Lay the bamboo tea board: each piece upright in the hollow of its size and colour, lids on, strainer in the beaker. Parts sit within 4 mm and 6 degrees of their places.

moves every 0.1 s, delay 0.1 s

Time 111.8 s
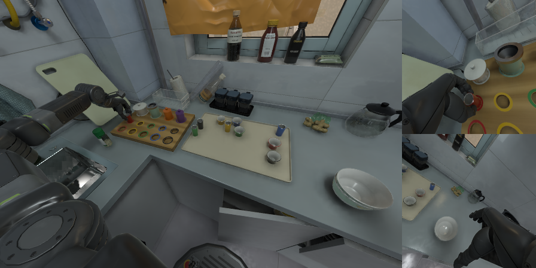C544 R603554281500600500551500586096t515488623i521606624m504606625r487607622l472604602e628541199 L390603402502600501508501400025t515473624i523433625m506433626r490457556l478458551e380551300 E532537

L500499499t500501500i500498500
Lt500502500i500498500m500498500
Lt500502500i500497500m500497500
Lt500505500i500495500m500494500r500501501l500501501
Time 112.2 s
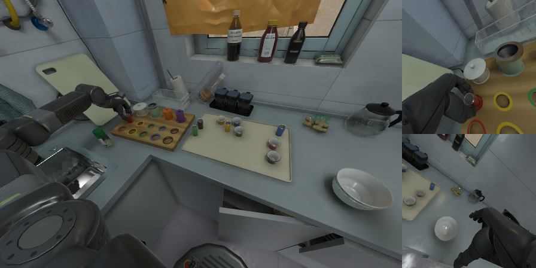C544 R603554281500600500551500586096t515488623i521606624m504606625r487607622l472604602e628541200 L389603402502600501508501400030t515475624i523430626m506431626r490457556l478458551e380551300 E532537

Lt500507500i500494500m500493500r500502504l500500503
Ll500501504
Lr500501506l501502506
Lr500501505l501502503
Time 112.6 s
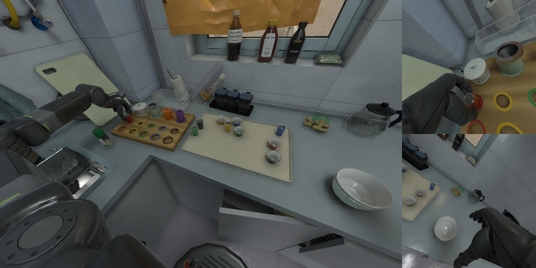C544 R603554281500600500551500586096t515488623i521606624m504606625r487607622l472604602e628541199 L390603402502600501508501400042t515481624i523425626m506424626r490459561l478460556e380551300 E532537

L500495499r500500504l500500502
L500488499r500500502l500500502
L503479499r500500502
L508471499500501500500
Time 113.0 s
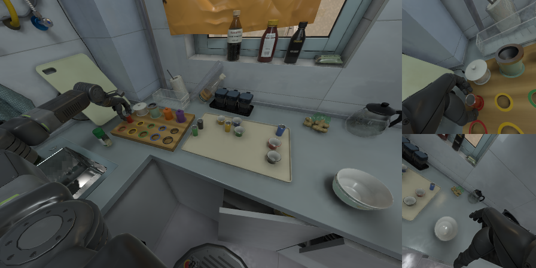C544 R603554281500600500551500586096t515488623i521606624m504606625r487607622l472604602e628541199 L390599402502600501508501400043t515482624i523424626m506424626r490460565l478460559e380551299 E532537

L521469498500502500500t500506500i500495500m500495500l501501501
L538472496500503500500t500509500i500491500m500492500
L550480495500505501500
L556486495500506501500
